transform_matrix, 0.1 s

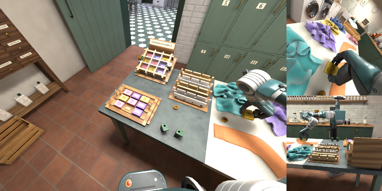R 333 -564 87, -4 -6 -100, -45 -89 7, 37, tips 15 20 124, 24 72 125, 6 72 125, -10 40 62, -19 36 57. Base. Camera 127 -14 555, 63 -6 -78, -10 -99 0
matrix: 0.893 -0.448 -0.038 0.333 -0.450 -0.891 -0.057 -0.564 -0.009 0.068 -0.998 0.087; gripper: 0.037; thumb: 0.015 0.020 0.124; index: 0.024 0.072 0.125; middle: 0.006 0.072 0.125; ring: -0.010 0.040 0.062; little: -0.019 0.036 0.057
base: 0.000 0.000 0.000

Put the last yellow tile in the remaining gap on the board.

matrix: 0.947 -0.319 -0.040 0.345 -0.321 -0.945 -0.069 -0.508 -0.016 0.078 -0.997 0.095; gripper: 0.022; thumb: 0.017 0.040 0.120; index: 0.023 0.062 0.123; middle: 0.006 0.064 0.123; ring: -0.010 0.041 0.061; little: -0.019 0.037 0.057
